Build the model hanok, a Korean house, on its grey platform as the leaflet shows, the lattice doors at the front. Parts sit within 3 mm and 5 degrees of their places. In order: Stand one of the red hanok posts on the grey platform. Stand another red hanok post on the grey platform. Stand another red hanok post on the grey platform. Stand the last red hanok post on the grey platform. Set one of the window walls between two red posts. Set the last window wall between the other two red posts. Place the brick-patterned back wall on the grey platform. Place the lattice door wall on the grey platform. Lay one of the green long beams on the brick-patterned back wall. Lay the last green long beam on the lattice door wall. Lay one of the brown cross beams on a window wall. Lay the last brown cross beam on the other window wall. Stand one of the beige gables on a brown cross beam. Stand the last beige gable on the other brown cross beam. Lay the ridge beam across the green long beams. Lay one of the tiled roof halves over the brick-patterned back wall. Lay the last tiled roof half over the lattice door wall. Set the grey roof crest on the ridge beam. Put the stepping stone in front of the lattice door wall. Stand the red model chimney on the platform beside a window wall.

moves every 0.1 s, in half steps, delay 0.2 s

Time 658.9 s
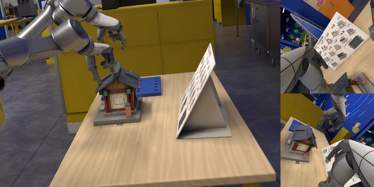C516 R463575579515596523552473581045t512509634i517593636m507547580r489544571e405535466 L470560626504592539400503503029t513481634i516418635m507453580r489457571e412515692

hold
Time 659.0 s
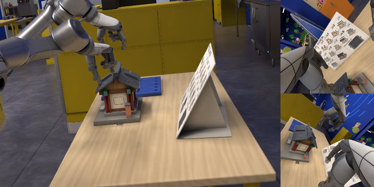C516 R463575579515596523552473581045t512509634i517593636m507547580r489544571e405535466 L470560626504592539400503503029t513481634i516418635m507453580r489457571e412515692

done
